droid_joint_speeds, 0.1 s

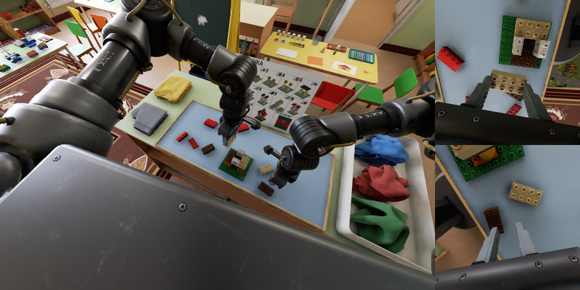R joints 92 15 -119 129 -67 -17 -50, 363 -139 89, 0 0 -100, 94 -33 0, 31. L joints 99 10 -111 111 -69 0 82, 456 81 149, 1 0 -100, -95 30 -1, 57. Torso joints 730. Base. Camera 128 22 670, 47 16 -87, 33 -95 0

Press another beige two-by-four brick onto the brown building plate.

[0.00, -0.02, 0.00, -0.01, -0.01, 0.01, 0.01, 0.72, -0.11, -0.08, 0.09, 0.25, -0.02, -0.14, 0.64, 0.58, 0.000, 0.000, 0.000, 0.00]
